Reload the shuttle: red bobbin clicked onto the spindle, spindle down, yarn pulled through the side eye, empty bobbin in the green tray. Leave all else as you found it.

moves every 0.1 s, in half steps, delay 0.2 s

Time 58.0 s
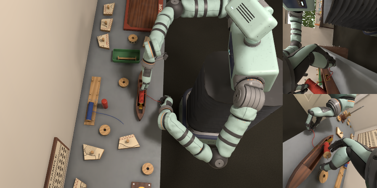C566 R514779391481596518491517402055t513506605i518574605m503573605e551740472 L538799371461583540446515417000t512467605i519461604m503457604e598788301

R502534522 L524498487e519502494
R503532516 L520496490e517500493
R502528512 L518496490e513498495
R504522509 L517498491
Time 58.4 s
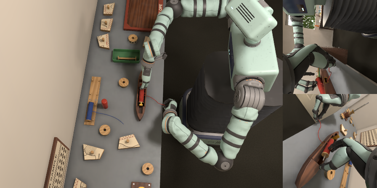C566 R514787397481596518491517402055t513506605i518574605m503573605e552745478 L543799367462583540446515417000t512467605i519461604m503457604e604787298

R503514506 L517498493
R503510504 L517498493
L513496493
L509498496
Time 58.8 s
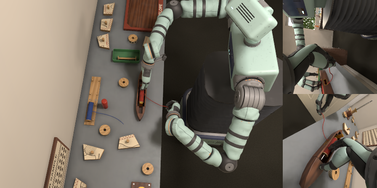C566 R515792398481596518491517402055t513506605i518574605m503573605e552749479 L547799365462583540446515417000t512467605i519461604m503457604e608787296

hold
Ri501500500
hold
hold
R500494502i501499500 L502498502t501495499i499501500m500499501
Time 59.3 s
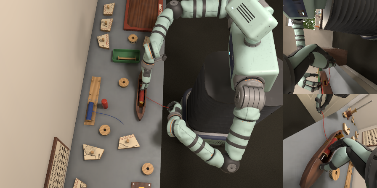C566 R515792398481597518491516402055t513505605i517573605m503573605e552749480 L548799364462583540446515417000t512467605i519461604m503457604e610786296

R501486504 L502500502t501505500i500490502m500490502
R505472507498500502500 L502500502t501516500i500477502m500481501
R509456513494498503500 Lt501520499i500476500m500480500
R513442524491498504500i499500500 L504492499
R517434535487496509500 L504484497i499492499
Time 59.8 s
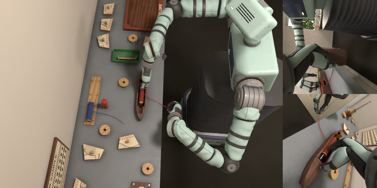C566 R515790398480596518491516402055t513505605i518573605m503573605e552748480 L548800364462583540446515417009t512471605i518452606m503448606e610787296

R521430545484494511500 L505472495
R522428551482494512500 L504460491t500502500
R522430551482496510500 L495450485
R521434545483496509500 L484442479
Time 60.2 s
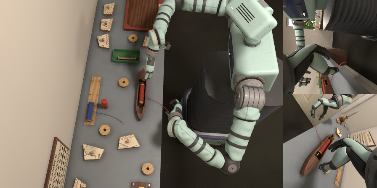C566 R517778404475596510493508401055t513505605i517573605m503573605e554743492 L548798363462583540446515417038t513486604i518435605m503435605e610785294

R515450534487496507500 L475436474
R510468522493498503500 L468432474
R506484511496498503500 L468432474
R503492504 L471438475e464460493
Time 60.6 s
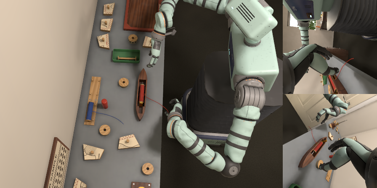C566 R522763414467594495496493400055t513505605i517573605m503573605e559741505 L545785358462583540446515417040t512487604i517435605m503434605e605776290

L478452482e473474497
L487468488
L495484495
hold
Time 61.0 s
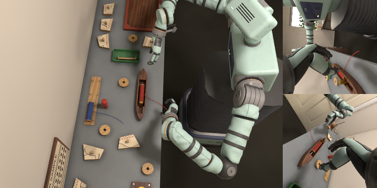C566 R522761415465594493497492400055t513505605i517573605m503573605e560741507 L539773353462583540445515417040t512487604i517435605m503434605e598767287

hold
hold
hold
hold
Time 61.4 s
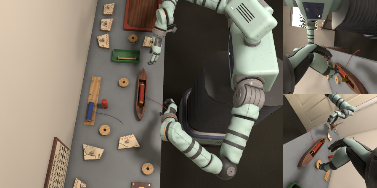C566 R522761415466594493497492400055t513505605i517573605m503573605e560741507 L537770352462583540446515417040t512487604i517435605m503434605e598765287

L502496502
hold
hold
hold
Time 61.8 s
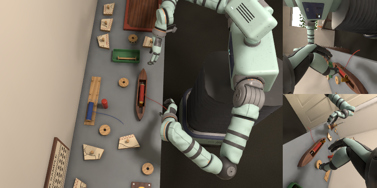C566 R522761415466594493497492400055t513505605i517573605m503573605e560741507 L537770352462583540446515417040t512487604i517435605m503434605e598765287

hold
hold
hold
hold
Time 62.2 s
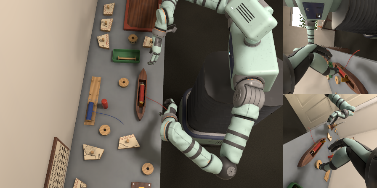C566 R522761415466594493497492400055t513505605i517573605m503573605e560741507 L537770352462583540446515417040t512487604i517435605m503434605e598765287

done
